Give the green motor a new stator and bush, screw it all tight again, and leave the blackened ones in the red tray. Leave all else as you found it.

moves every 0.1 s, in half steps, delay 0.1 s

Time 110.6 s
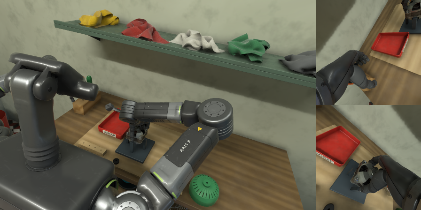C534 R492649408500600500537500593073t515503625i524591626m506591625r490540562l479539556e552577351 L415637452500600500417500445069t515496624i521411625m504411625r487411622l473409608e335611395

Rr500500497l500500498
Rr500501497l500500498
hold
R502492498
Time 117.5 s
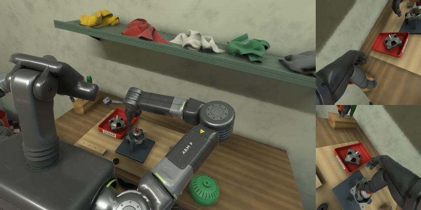C534 R485639415500600501494499600059t515510625i524585626m506583626r490540566l479539559e554578349 L415636452500600500417500445069t515496624i521411625m504411625r487411622l473409608e335611395

R531508473498510500500t500499500i500502500m501500500r500499500l500500501
R516514489t500497500i500499500r500500501l500500501
R505508495500502498500r500500501
hold
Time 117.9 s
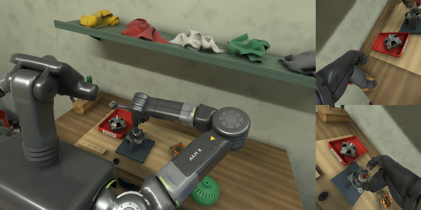C534 R492640408499600500503500600056t515512625i524585626m507582625r490540566l478539560e560578343 L415637452500600500417500445069t515496624i521411625m504411625r487411622l473409608e335612395

hold
hold
R502516498
R500534498
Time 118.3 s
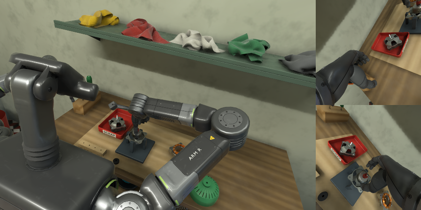C534 R492640408500600500503500600058t515510625i523584626m507583626r490540566l478539560e559578343 L415637452500600500417500445069t515496624i521411625m504411625r487411622l473409608e335612395

R500540498
R500532498
R501518496
hold
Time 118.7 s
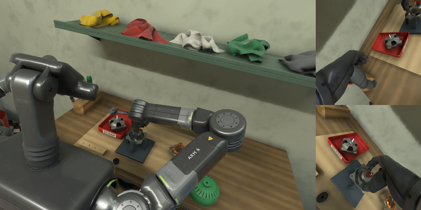C534 R492648408500600500503500600058t515510625i523584626m507583626r490540566l478539560e560582345 L415637452500600500417500445069t515496624i521411625m504411625r487411622l473409608e335612395

R502498498
Rt500503500i500498500m500497500
Rt500509500i500493500m500491500
Rt500512500i500489500m500488500
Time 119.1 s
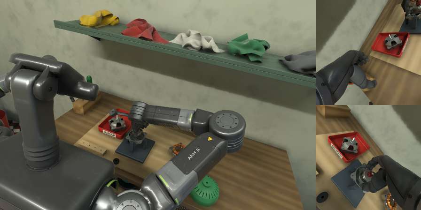C534 R492648408500600500503500600055t515512625i523582626m507581626r490540566l478539560e560583345 L415636452500600500417500445069t515496624i521411625m504411625r487411622l473409608e335611395

Rt500511500i500488500m500489500
Rt500503500i500494500
Rt500500499i500499499m499498499
Rt501509498i500497499m499494498r500500498l501500498
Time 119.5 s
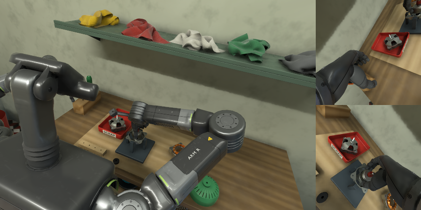C534 R492648408500600500503500600037t515519625i524571626m507572626r490540566l478539560e560583345 L415637452500600500417500445069t515496624i521411625m504411625r487411622l473409608e335611395

Rt501519496i499492498m499491497r500500497l501500497
Rt502524494i499490498m500488496r500500497
Ri499490498r500500497l501500497
Rt501523494i499489497m500487495r500500497
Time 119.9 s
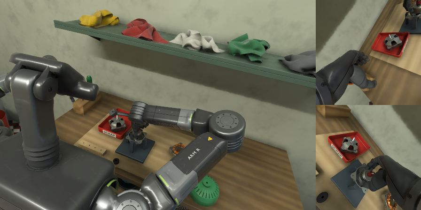C534 R492648408500600500503500600034t516521624i524570625m506572626r490540563l479539557e560583345 L415637452500600500417500445069t515496624i521411625m504411625r487411622l473409608e335612395

Rt500515497i499492499m500490497r500500497l501500498
Rr500500497l500500498
Rl500500498
Rt500516496i499493498r500501497l500500498 Li500499500l500501501
